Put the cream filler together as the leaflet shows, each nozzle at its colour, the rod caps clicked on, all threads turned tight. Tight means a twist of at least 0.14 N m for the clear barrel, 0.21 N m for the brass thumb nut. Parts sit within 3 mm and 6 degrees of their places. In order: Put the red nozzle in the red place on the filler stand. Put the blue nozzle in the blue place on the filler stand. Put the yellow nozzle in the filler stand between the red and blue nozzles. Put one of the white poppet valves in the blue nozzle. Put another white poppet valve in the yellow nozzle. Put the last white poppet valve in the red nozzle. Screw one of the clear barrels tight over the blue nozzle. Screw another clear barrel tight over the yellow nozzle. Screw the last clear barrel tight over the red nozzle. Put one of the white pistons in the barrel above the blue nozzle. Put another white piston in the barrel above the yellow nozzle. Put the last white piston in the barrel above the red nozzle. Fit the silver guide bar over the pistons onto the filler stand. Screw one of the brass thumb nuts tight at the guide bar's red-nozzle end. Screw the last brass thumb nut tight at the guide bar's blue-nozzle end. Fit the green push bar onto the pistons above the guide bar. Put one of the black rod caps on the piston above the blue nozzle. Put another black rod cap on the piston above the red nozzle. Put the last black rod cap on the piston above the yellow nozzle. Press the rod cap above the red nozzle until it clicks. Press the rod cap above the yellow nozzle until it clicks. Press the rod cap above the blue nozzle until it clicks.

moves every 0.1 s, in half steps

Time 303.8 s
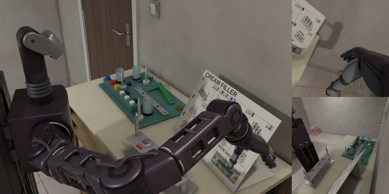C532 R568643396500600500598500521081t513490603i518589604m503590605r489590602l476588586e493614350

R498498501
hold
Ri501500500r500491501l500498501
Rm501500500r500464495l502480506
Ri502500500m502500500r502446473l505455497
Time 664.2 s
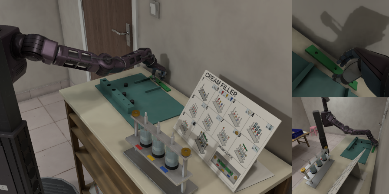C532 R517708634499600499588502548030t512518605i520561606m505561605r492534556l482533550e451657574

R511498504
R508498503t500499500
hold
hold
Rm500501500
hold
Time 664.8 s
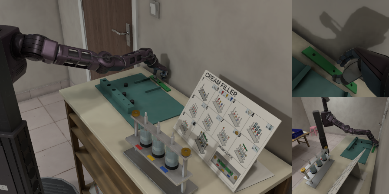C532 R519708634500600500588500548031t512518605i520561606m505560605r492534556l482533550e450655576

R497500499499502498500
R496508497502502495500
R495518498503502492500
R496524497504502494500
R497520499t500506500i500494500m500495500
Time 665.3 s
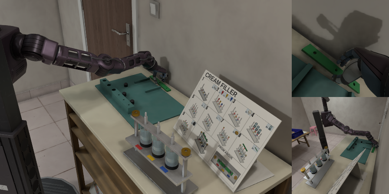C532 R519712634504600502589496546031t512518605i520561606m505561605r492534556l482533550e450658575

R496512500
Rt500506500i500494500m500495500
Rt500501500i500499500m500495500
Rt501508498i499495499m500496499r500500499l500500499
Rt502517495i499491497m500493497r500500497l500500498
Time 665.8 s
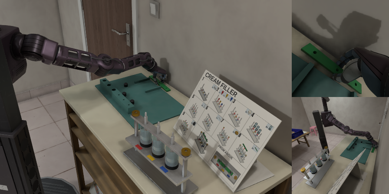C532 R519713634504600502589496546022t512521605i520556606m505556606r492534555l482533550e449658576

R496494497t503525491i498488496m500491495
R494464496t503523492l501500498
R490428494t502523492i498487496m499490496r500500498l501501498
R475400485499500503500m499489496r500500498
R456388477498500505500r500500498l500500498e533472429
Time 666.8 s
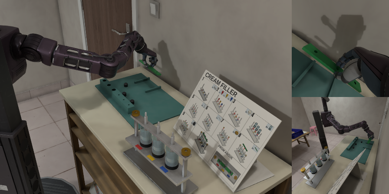C532 R505683626501600500588499547017t512526604i519554605m505556605r492534550l482534545e459648552

hold
hold
hold
R497538499r500501499
R497578499
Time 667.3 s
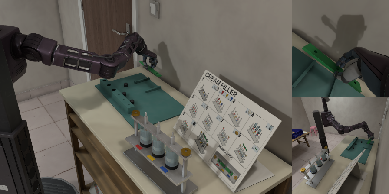C532 R505688627500600500588500547017t512526604i519554605m505556605r492535548l482535543e458649553

R497596499
R498584501
R497560499
R497540499
R497522499
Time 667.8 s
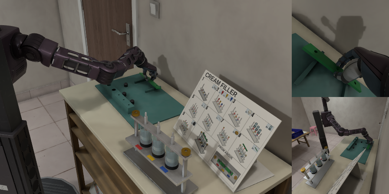C532 R505705627500600500588500547017t512526604i519554605m505556605r492535547l482535543e455656553

R497514499t502514495i500491497m500491496
R497506499t501505499i500497499m500497499
Rt500499500i500501500m500501500
Rt500497500i499504500m500503500
Rt500495500i499506500m500506500
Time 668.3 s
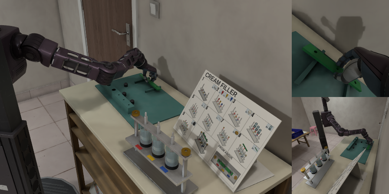C532 R505706626500600500588500547021t512524604i519556605m505558605r492535547l482535543e455657554

Rt500489500i500512500m500510500r500500503l500500502
Ri501509500m500506500r500499503l500499503
Ri501505500r500499506l500499505
hold
Rt501499501r500499504
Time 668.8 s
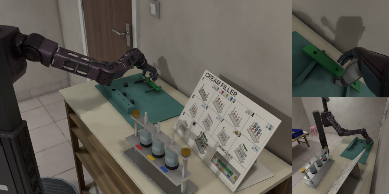C532 R505706626500600500588500547039t512514604i519566605m505566606r492534553l482533548e455657554

Rr500500502l500500501
Rl500500501
Rr500500501l501499502
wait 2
R501506502500498500500
R501510502500496500500t500504500i500496500m500496500
R501510502500496500500t500506499i500497500m500497499
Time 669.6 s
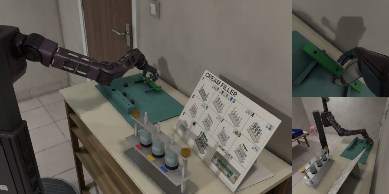C532 R505707627500600500588500548038t513514605i519565605m505565606r492534555l483532550e455658554

R498504501t500505500i500496500m500495500
R497502499t500505500i500495500m500495500
R497500499
Rt500504500i500495500m500495500
Rt500505500i500495500m500495500
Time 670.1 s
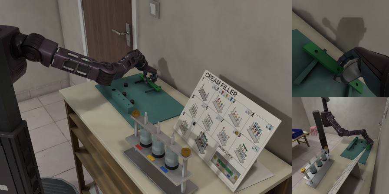C532 R505708627500600500587500549025t513521605i519558605m505558605r492534555l483532550e454658554

Rt499500500i500495500m500495500
Rt500505499i500498499m500498499
Rt501514496i500495498m500495497r500500498l500500498
Rt502524492i499492497m500492496
Rt502524492i499490497m499490496r500500497
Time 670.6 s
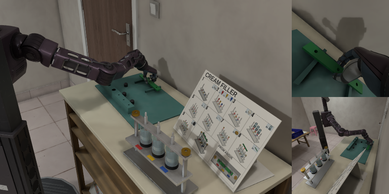C532 R505708627500600500587500549022t513522605i520556605m505556605r492534554l482533549e454658554

R497492499i499489497m499489496l501500498
R495468498r500500498
R492438497500498500500r499500498l501500498
R490406503500492500500i498489497r499500498l500500498
R488384508500484500500
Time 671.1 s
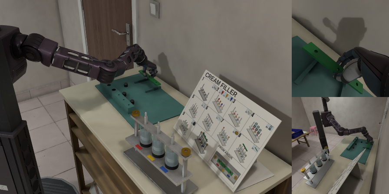C532 R504698627500600500586500550021t513523604i520556605m505556605r492534551l483533546e457654552

R491370513500480500500r500500498l500500498
R491372513500478500500e518442505
R491372513501478502500e519428507
R489372514501478502500r500501498l500501499e514430511
R490370511500478500500e510438520
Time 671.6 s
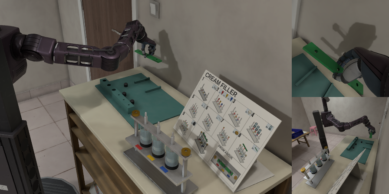C532 R502666630500600500576500565021t513523604i519556605m505556605r492534549l482533544e461638553

R490378511500480500500e504452527
R495420507500486500500e501470521
R495466504e501486511
hold
hold
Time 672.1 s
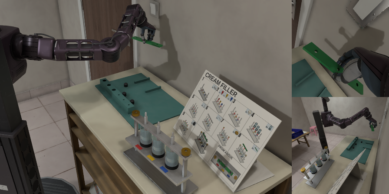C532 R501650632500600500569500572021t513523604i519556605m505556605r492534548l482534544e461631557

hold
B500500498
B500500492
B500500482
R499498498 B500500471
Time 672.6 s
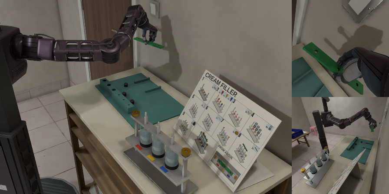C532 R505650626500600500572500570021t513523604i519556605m505556605r492534548l482534544e462631554

B500500462
B500500454
B500500446
B500500439
B500500433
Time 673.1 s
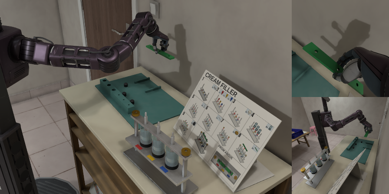C532 R518650593500600500584500555021t513523604i519556605m505556605r492534548l482534544e463631532

B499500427
B499500423
B500500419
B500500417
B500499416
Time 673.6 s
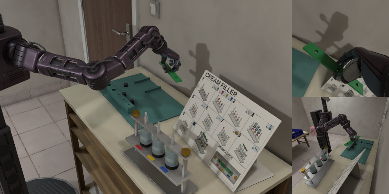C532 R526650539500600500596500528021t513523604i519556605m505556605r492534548l482534544e456631498

B500499416
B500500420
B499500423
B499500426
B500500430
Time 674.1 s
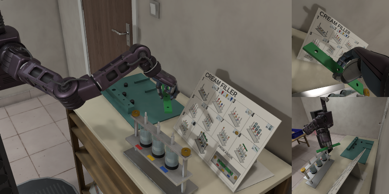C532 R519650486500600500600500500021t513523604i519556605m505556605r492534548l482534544e439631466

B500500436
B500500443
B500500452
B500500461
B500500470
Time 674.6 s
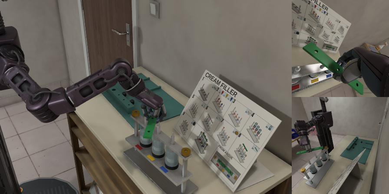C532 R506650454500600500598500481021t513523604i519556605m505556605r492534548l482534544e422631449

B500500479
B500500489
hold
hold
hold
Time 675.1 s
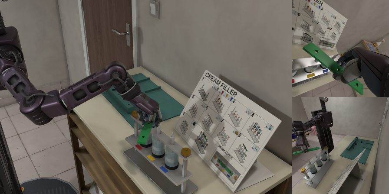C532 R503650450500600500598500478021t513523604i519556605m505556605r492534548l482534544e418631445

hold
hold
R509494518500468500500e506490504
R519490535500436500500e519484513
R526494545500418500500e533478522
R528504544500416500500e541482534
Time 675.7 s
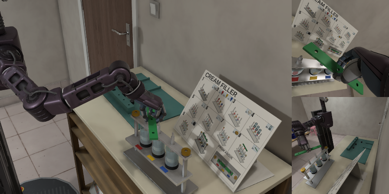C532 R507649455499600500599501513021t513523604i519556605m505556605r492534548l482534544e422629448

R528516544500416500500e549478543
R524522542501420497500
R516514528501448497500
R504504513499478498500
Re504488503
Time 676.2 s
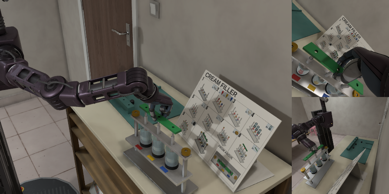C532 R512653463500600500580500560021t513523604i519556605m505556605r492534548l482534544e432625458

hold
R496498500500500500500
Re496494497
hold
hold
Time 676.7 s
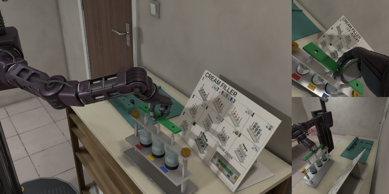C532 R512653463500600500580500560021t513523604i519556605m505556605r492534548l482534544e431625457

R496498502
R496502502
R497510504500498500500
R499510503
R499506503
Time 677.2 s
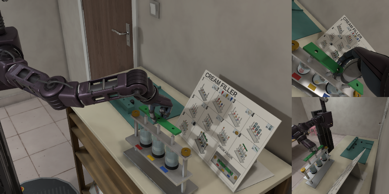C532 R512654463500600500579500561021t513523604i519556605m505556605r492534548l482534544e431625457

hold
hold
hold
R496502502
R496506502
R496510502
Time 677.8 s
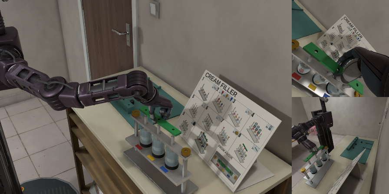C532 R512656463500600500579500561021t513523604i519556605m505556605r492534548l482534544e431626457

R496512502
hold
R496504502
hold
hold
hold
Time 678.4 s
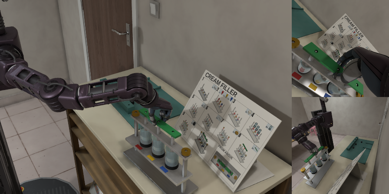C532 R512657463500600500579500561021t513523604i519556605m505556605r492534548l482534544e431627457

R496504502
R496512502
R496514502
R498510501t501517495i499491498m500493498r500501500l500501500
Rt500506498i500497499m500497499
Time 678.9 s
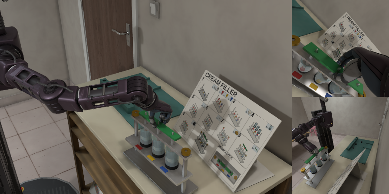C532 R512660462500600500579500561021t513522604i519556605m505556605r492535548l482534543e430628456

R497500504t500499500i500501500m500501500r500499500l500499500
Rt500497500i500503500m500503500r500499500l500499500
Rt500495500i500505500m500505500
Rt500494500i500506500m500506500r500500503l500500503
Rt500496500i500504500m500504500r500499503
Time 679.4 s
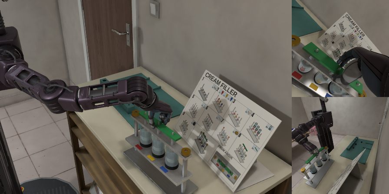C532 R512660463500600500579500561031t513517604i520561605m505561605r492534548l482533544e430628456

Rr500500506l500501504
R497490504l501500503
R493454519l501499503
R487418542t500502500i500499500m500499500r500500502
R477432582
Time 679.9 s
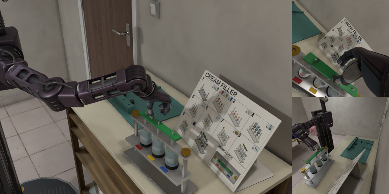C532 R511650468500600500579500561034t513516604i520563605m505563605r492534555l482533549e430626456

R469472617t500501500l500500501
R465510634500502500500
R464526642
R465534639e502494499
R465536639501502502500e513490514
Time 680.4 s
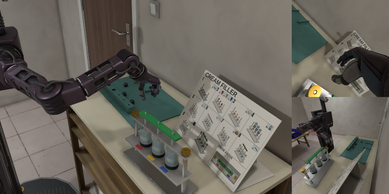C532 R503653500501600499580500560033t513517604i520562605m505562605r492534555l482533550e428628454

R465538636e520500524
R465542636e532516538
R465544636e536520547
R466544634502502499500e537520553
R466544632e539522563
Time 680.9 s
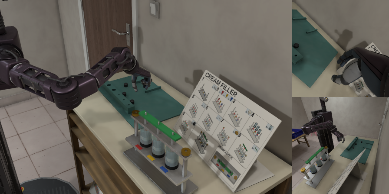C532 R494664534500600500581500559033t513517604i520562605m505562605r492534555l482533550e436630464

R466546632500502500500e539524572
R466546632e541524585
R465548634500502500500e537522591
R466548634e531526598
R466548632
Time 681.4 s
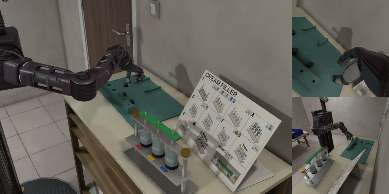C532 R486676566500600500582500558033t513517604i520562605m505562605r492534555l482533550e446636485

R465550630500502500500
R465552630
R467552631
R466552629501502497500
R466554629e477524624
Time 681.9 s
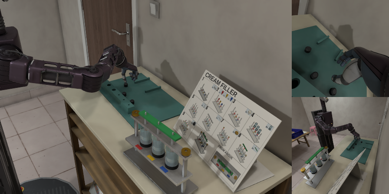C532 R478689598500600500583501556033t513517604i520562605m505562605r492534555l482533550e447644515

R466554627
R468558628502502499500
R470558618
R479538577
R491516531
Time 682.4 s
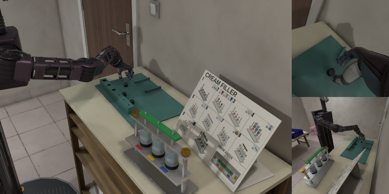C532 R472701624499600500583501556033t513517604i520562605m505562605r492534555l482533550e435649545

hold
hold
R499498498
R498510501
R498532501
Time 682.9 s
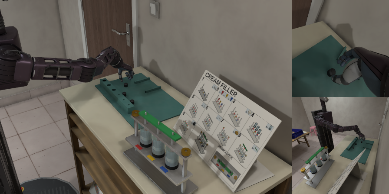C532 R472703624500600500583500556033t513517604i520562605m505562605r492534555l482533550e434650545

R498544501t500502500i500499500m500499500
R497536499t501507499i500496499m500496499r500500499l500500499
R497520499t500505500i500495500m500495500r499500500l501500500
R497508499t500504500m500495500l500500501
Rt499503500i500497500m500496500r500500501l500500501
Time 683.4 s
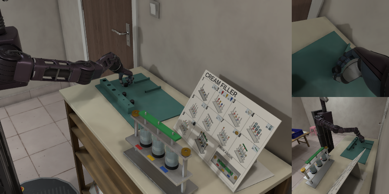C532 R472709624500600500583500556022t513522604i520557605m505557605r491533555l482533550e432653547

Rt500503500i500495500m500495500
Rt500503500m500495500
Rt500503500i500496500m500495500
Rt500502500i500499500m500499500
Rt501508498i500497499m500498499r500500499l500500499
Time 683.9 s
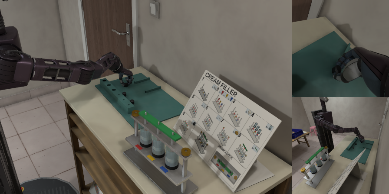C532 R472709624500600500583500556018t512523605i520554606m505553606r492533556l482533550e432653547

Rt501514496i499495498m500496497r500500497l501500498
Rt501515495i499494498m500494497
R503478483500504500500t501515496i499492498m500492497l501500498
R513442449500512500500r500500498l501500498e544474443
R523418414499518498500r500500498e560466412
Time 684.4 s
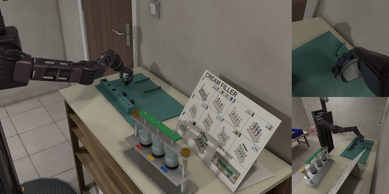C532 R474703618500600500586500552015t513525604i520553605m505553605r492533552l483533547e436651542

R530420390498522501500r500500498l500500498e557460393
R532430378498526501500e550452392
R535438374498528501500r500500498l500500498e544432393
R533444374500528500500e535418397
R534448373498528501500e524402402
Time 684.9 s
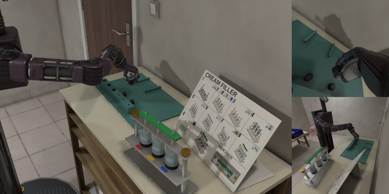C532 R482687589501600500595499532015t512525605i520553605m505552605r492533550l482533545e448637516

R534450371499528503500t502515495r500501498l500501499
R535454370499528503500
R534456368499528503500
R534456368498528501500
R534456371500528500500r499501499l500501499
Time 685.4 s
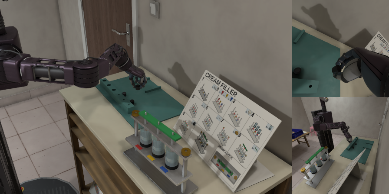C532 R492676556500600500600500509015t513525604i520553605m505553605r492534548l482534544e448626491

R534458373500528500500
R536460372498528501500
R535460370498528501500
R534460371499528498500e465434437
R534462371499528498500e465424446
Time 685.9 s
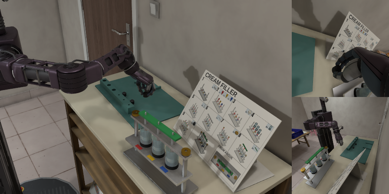C532 R501666524500600500599500485015t513525604i520553605m505553605r491535547l482535543e441620472

R535462370500530500500e465450450
R535464370498528501500e469488455
R537466369498528501500e472498460
R535466370500528500500e476496467
R534466373499528498500
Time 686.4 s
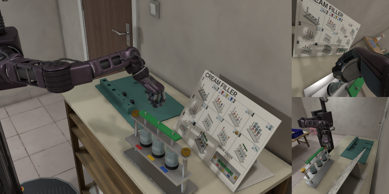C532 R511658491499600501592501461015t513525604i520553605m505553605r491535547l482535543e433613461

R534466371497528499500
R535468370497528499500
R535468370500530500500
R535472374499528498500
R534476382497526499500
